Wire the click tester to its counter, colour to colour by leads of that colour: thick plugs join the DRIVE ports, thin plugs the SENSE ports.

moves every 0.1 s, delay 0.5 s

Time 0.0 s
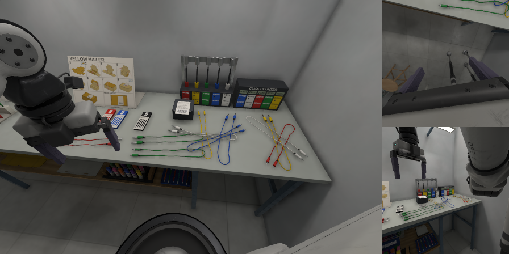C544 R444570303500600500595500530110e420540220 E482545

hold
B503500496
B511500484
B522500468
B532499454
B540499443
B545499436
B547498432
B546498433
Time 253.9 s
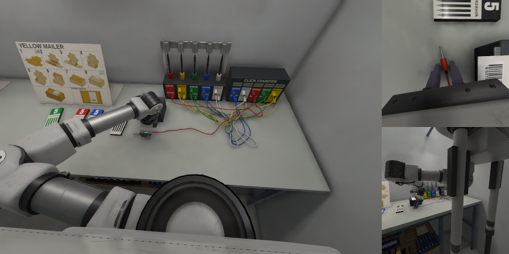C553 R447641350462592508491488599017e418563274 E504554

R500490500
R500477500
R499464499e501483493
R500455500500501500500e502479492
R505452501499507500500e503475492
R511455504498514501500e504477496
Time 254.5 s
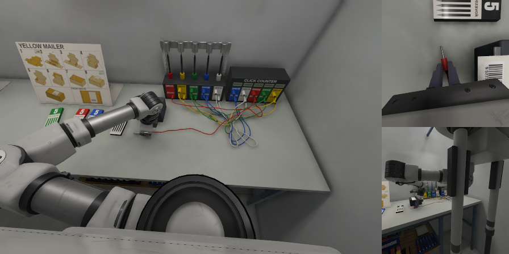C553 R447641350462592508491488599014e418562274 E504554

R518469506498523501500
R524485507497529501500
R527495508497532501500
R528498508497532501500
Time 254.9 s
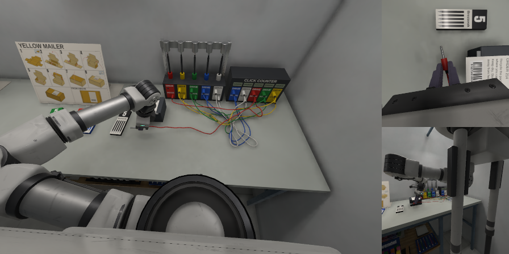C553 R448624350462592509493487599014e419553270 E504554

R527500508498532501500
R527500508498532501500
R526500511498532502500
R524500515498532502500
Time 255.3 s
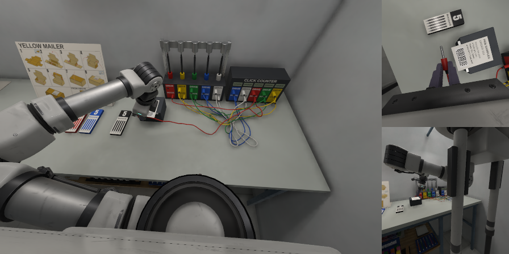C553 R458612353467592520535492593014e420549271 E504554

R520500523499532502500
R515500533500532502500
R506500543500529501500e503515521
R499500549500525501500e505516525
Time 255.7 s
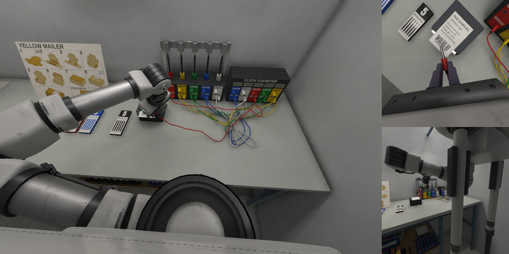C553 R470612357477593530575497566014e420550273 E504554

R495500552500521501500
R492502551501517500500
R492511542501513500500
R494519532501510500500
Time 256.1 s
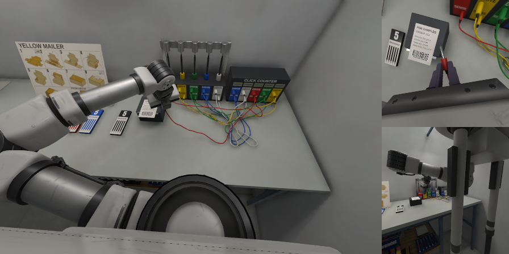C553 R476612368489593536595500530014e422554281 E504554

R496520518501506500500
R498516506
R499510501
R500506500
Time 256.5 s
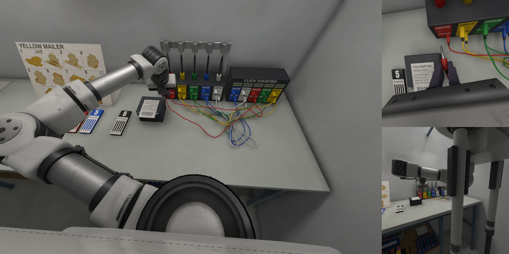C553 R474615392501593537600500499014e425560292 E504554

hold
R500501500
hold
hold
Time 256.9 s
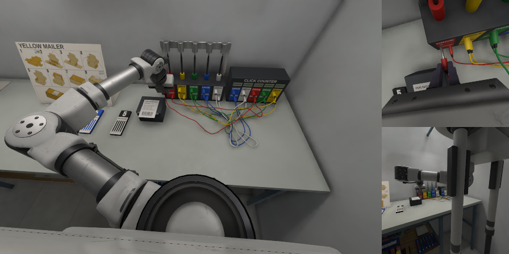C553 R473622396503593538600500493014e426565295 E504554

hold
hold
hold
R501503503
R501506506499501500500
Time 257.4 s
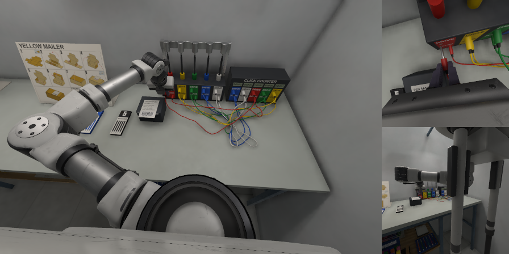C553 R473623396503593538600500493014e426565295 E504554

R501505508
R501502509
R501500512
R501500514
R501500515
R501500517502500500500
R501500520504500500500
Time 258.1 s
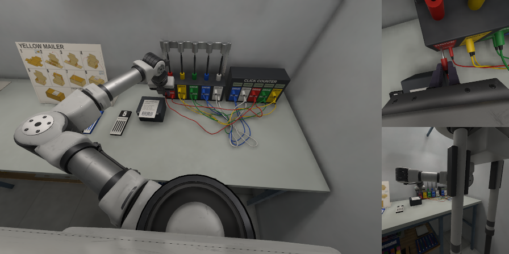C553 R473624399503593537600500493014e428566298 E504554

R501501519505500500500
R501501515505500500500
hold
hold
